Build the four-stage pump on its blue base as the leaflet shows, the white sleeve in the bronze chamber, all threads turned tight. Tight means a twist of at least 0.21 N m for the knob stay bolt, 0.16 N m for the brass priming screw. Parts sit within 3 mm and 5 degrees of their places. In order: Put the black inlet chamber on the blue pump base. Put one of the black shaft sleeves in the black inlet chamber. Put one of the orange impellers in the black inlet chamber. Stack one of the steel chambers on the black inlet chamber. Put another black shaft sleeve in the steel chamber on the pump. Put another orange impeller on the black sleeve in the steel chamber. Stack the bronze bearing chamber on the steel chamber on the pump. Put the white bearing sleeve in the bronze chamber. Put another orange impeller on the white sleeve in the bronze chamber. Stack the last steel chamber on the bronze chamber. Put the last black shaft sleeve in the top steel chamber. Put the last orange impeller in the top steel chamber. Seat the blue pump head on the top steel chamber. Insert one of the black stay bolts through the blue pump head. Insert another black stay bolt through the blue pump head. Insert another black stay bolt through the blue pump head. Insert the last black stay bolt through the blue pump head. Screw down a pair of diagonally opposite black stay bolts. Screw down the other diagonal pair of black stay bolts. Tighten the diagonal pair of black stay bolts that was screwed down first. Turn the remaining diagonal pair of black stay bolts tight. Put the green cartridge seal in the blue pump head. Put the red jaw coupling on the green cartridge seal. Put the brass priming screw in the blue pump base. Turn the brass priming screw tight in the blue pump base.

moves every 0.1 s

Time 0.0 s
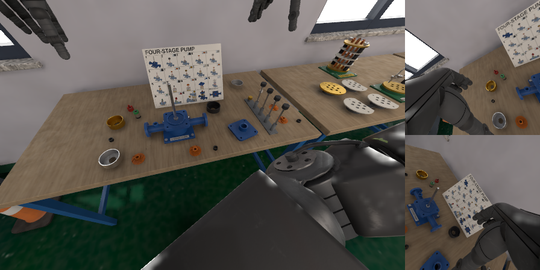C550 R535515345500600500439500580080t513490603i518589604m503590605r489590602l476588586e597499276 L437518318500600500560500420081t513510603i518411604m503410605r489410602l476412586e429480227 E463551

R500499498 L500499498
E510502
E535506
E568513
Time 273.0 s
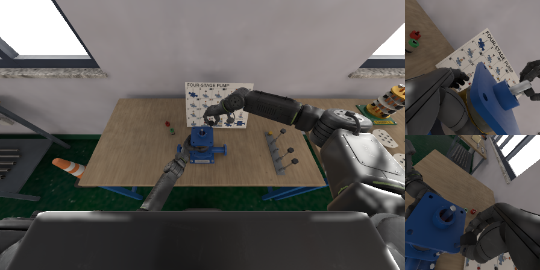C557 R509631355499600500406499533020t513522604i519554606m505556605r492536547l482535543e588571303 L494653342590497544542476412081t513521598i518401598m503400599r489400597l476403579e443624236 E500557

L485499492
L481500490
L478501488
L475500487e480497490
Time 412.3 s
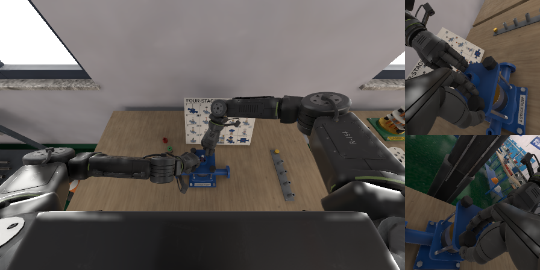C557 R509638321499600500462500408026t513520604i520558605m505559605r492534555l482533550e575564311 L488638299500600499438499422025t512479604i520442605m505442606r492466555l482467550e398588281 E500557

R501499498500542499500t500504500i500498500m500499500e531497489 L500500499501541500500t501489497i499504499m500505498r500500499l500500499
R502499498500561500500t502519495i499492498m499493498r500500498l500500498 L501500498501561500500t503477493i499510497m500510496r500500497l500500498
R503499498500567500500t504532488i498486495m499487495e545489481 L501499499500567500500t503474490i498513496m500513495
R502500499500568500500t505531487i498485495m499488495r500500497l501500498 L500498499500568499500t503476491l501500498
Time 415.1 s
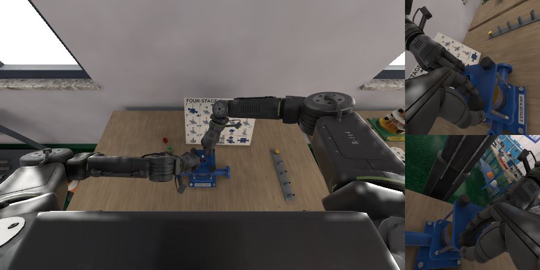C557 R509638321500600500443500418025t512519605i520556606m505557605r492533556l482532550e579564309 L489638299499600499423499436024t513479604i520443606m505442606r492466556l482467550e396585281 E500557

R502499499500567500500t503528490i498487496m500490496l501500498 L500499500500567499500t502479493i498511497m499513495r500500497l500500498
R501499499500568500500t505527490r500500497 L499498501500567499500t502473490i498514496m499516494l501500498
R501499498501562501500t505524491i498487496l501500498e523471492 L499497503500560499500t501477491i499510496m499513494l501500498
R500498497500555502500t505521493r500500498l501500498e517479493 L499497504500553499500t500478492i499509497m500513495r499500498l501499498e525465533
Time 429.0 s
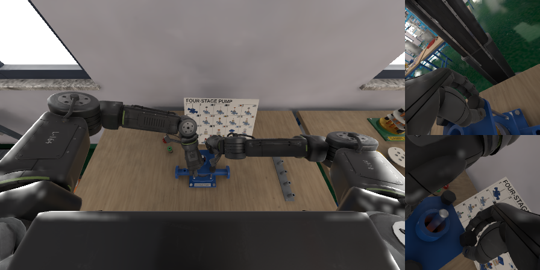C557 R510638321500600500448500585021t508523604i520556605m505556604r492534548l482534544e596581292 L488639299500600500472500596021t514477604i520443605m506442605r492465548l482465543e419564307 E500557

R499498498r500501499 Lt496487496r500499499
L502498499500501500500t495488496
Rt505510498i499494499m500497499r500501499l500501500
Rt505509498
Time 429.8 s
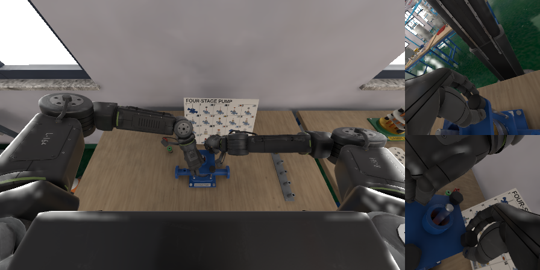C557 R509639320501600500426501567023t507522604i520557605m505558605r492535547l482534543e598576294 L488639300499600501447499585024t514478605i520441605m506442606r492464547l482465543e414563305 E500557

R500498499499437501500t501498500i500502500m500501500 L499499498500436499500t500502500i500499500m500497500
R500497502500443501500t500497500i500503500m500501500 L498499498500441499500t501502500i500498500m500497500
R501497505501449502500t502495500i500504500m500503500r500500503l500500501e482473520 L499498497500447498500t501504500i500496500m500496500e470506477
R501497505501447501500t503496500r500499503l501499504e483504511 L501499496500446498500t500503500e468530466
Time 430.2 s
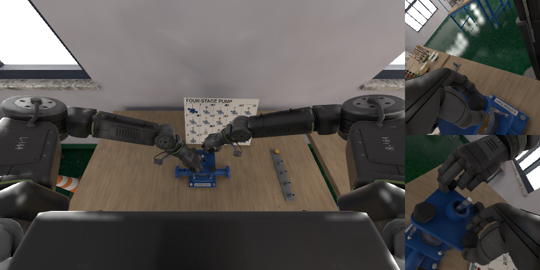C557 R510639321501600500400501505029t508519604i520560605m505561605r492534547l481534543e594558303 L488639300498600501405498531029t514481605i520439605m506438606r492464547l482465543e403561299 E500557

R500498501499441501500t504497500i500502500r500499506e479522508 L502499496500441499500t500503500r500501501l500501501e469549457
R499497498499435501500 L501499498500435499500t499502500i500501500m500500499r500502503e478557454
R498497497498432502500t502501500i500499500m500499500r500500505l500500504 L500499500501431499500t498498500m500502500r500502508l501502507
R498498498499431501500t501505500i500495500m500495500e451507521 L499499501502430499500t499494500i500505500m500506500
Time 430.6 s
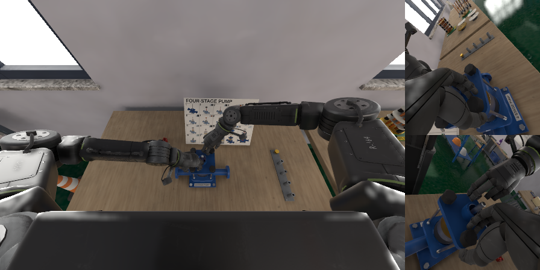C557 R509638321500600501421501439034t512516604i520562605m505563605r492533553l482533547e586565306 L488639299499600498407498464033t513483605i520438605m506437605r492466550l482466545e394577285 E500557

R498499498499432500500t501504501e445500522 L499499502503431500500t499495500i500505500
R499499499499462500500t500504500i500495500m500495500l500500501 L500498501502461499500t500496500i500505500m500506500
R501499499499505499500t500503500i500497500m500496500 L500498500502504499500t500498499i500501499m499502499
R502500499500542499500t501509498i499496499m500496499e531497489 L500499499501541500500t501487496i499505498m499505497r500499499l500500499e486465514
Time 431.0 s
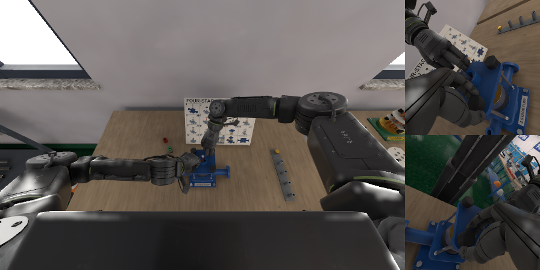C557 R509638321499600500459499409025t513520604i520557605m505557605r492534555l482533550e575565310 L489638299500600499436499423024t513479605i520442605m506442606r492467555l482467550e398589279 E500557

R503500498500561499500t502521493i498490497m500491496r500500498l500500498 L501500498501561501500t502478492i499509497m499509496r500500497l500500498
R502500498500567500500t504530488i498485495m500488494l501500498e545488481 L501499499500567500500t502476491i499511497m500510496
R502499498500569500500t504526491i498487496m500490496r500500497 L501498500500568499500t503474490i499513497m500512496r500500498l501500498
R501499498501564501500i498486495m500490496l501501498 L500498501500562499500r500500498l501500498
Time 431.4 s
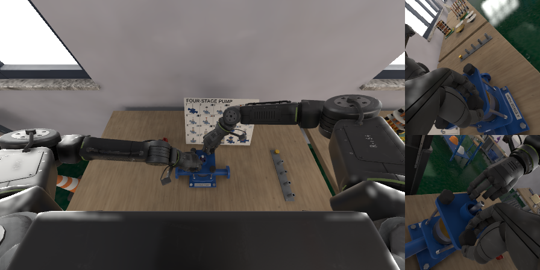C557 R509639321502600500409502459020t511523604i521556605m505555604r492534553l482533548e589562305 L488639298498600500401498486020t512476604i520444604m505443604r492466553l482467548e396572289 E500557

R501499496501557502500t505522492i497487496r500500498l500500498e520478492 L501498502500555499500t504476491i498510497r500500498
R500498495500550502500t505518495i498490498m500493498r500500498e520508485 L501498502500550499500t503479493i498508498m500510497r500500498l500500498
R499499494499552502500t504515496i498491498m500494498r500500498l500500498e525540473 L501498501500554499500t502483494i498507498m501508497r500500498l500500498
R499499495500559501500t505512497i499492498m500495498r500500498 L502498500500560499500t500485495i498507498r500500498
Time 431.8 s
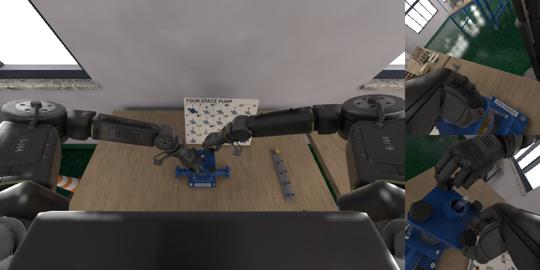C557 R509638321501600499402502520020t509523604i520556605m505555605r492534551l482533546e596561300 L488639299499600501411499546020t515475604i520442605m504443605r492466550l482467545e404562299 E500557

R499499497502566501500t508510498i499494499m500496499r500500498l500501498 L502498499499566500500t498488496i498507498m501507497r500500498l500500498
R500498498503567501500t508508499i499496499m500496499 L502498498499565500500t497490497i499507498m500506498
R499498499502536502500t503503500i499498500m500498500l500500499 L501498498499534500500t499496499i500503499m500503499r500499500l500499500e526503512
R499499498501493502500t497500500i500499500m500499500r500500501l500499501 L501498498500491500500t501500500i500499500m499500500r500500501l500500501
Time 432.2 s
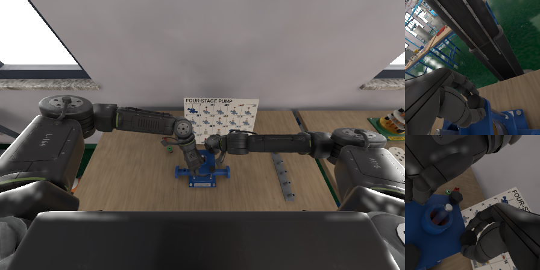C557 R509638320501600499436501577022t511522604i520557606m505557605r492533549l482534544e598579292 L488639299500600500459500591022t515477604i520442605m505443605r492466549l482467544e416565306 E500557

R499500498501456501500t497499500i500500499m500500499e505462514 L500499498500456500500t501500500i500498500m500498500
R499500497500438500500t497499499i500501499m500501499l500500501 L499499498500439500500t500500499i500497500m500497500
R500498500500438501500t499498499i500502499m500501499e486438533 L498499498500438500500t500501499i500497500m500497500e464489481
R501497503501444501500t500495500i500505501m500503500r500500501 L499499498500442499500t501503499i500496500m500496500
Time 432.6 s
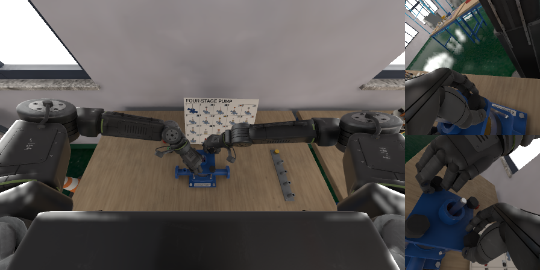C557 R509639319502600499404502529025t508520604i520557605m505560605r492533550l482534545e597565299 L488639300499600501416498555026t515478604i521439605m505440605r492467550l482467545e405563300 E500557

R502496505501448501500t502495500i500505500m500505500r500500503l501499502e482483517 L500498497500446499500i500498500m500498500e472508477
R501497503500445501500t503496500m500504500e481508511 L502499496500444498500t499504501m500498500r500500502l500500501
R499497500499439501500m500501501r500500503l501499502 L501499496500440499500t498503501r500500503l501501502
R497498498498435502500t502500500m500499500r500500503l500500501e465519515 L501499498501435499500l500501504
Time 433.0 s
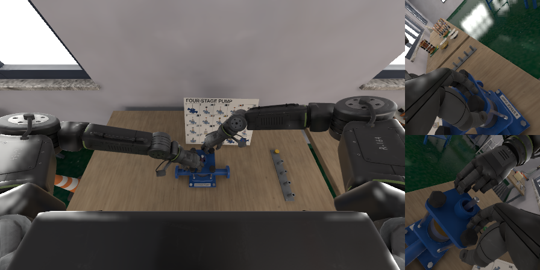C557 R510638321502600501406502467034t511516604i520562605m505564605r492533553l483533547e591562304 L488639299498600499400498494033t515483604i521437605m505438605r492467551l482467546e396569291 E500557

R497498498498433502500t502503500i500498500m500498500l500500503 L500498501502432499500t498498500i499502500m500502500r499500504l500500504
R498498498499432501500t502504501i500496501m500495500e448504522 L500498502502430499500t499495500i499504500m501504500
R499499498499438500500l500500502 L500498502502437499500
R500499499500474500500t500504500i500496500m500495500e476497510 L500499501502473499500t499496500i500504500m500504500l500500501
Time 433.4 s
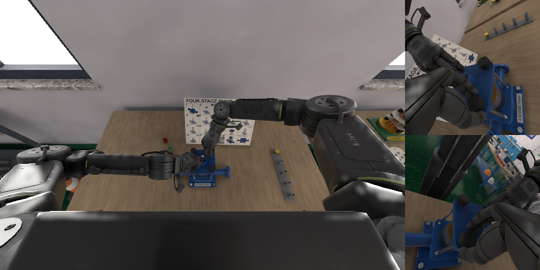C557 R509638321499600500454500411028t513519604i520559606m505559605r492533555l482533550e577566310 L488639299499600498431498427027t513480604i520440605m506441605r491467555l482467550e397587281 E500557

R501499499500517499500t500504500i500496500m500496500 L500499500502516500500t500497500i500504500m500504500
R502500499500550499500t500505499i499496499m500498499e535495488 L500500499502549500500t499500500i500499500m499500500
R502500498500563499500t501514497i499493498m500495498r499501498l500501499 L501500499501563500500t501487497i499505499m500505498r500499499l500500499
R502499498500567500500t503523492i498488496m500491496r500500497l500500498 L501499499500567499500t502474490i499512496m500511495r500500498l501500498e502438540
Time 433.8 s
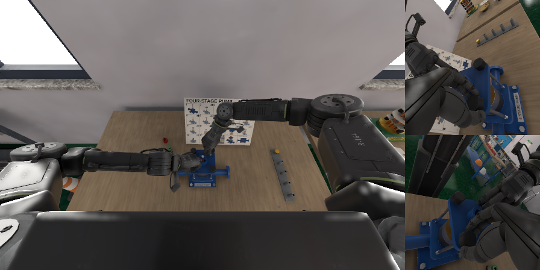C557 R509639321501600500427501431022t511521604i520556605m505556605r492533555l482533550e583564308 L488639299499600500411499454024t513478604i520442605m505442605r491467555l482467550e395580283 E500557

R501499498501567500500t504524492i498488496m500491496 L500498500499567499500t503470487i499515495m500515493r500500497
R501499498501562501500i498487496m500490496r500500498l501500498 L499497503500560499500t502473489i499511497m500514495l501499498e526445544
R501498497500554502500t505520494i498488497m500491497r500500498l501500498e517484492 L500497504500552499500r500500498l501500498
R499498495500549503500t504518494i498489497m500492498r500500498e521514483 L501497503500549499500t502476491i498509498m499514495r500500498
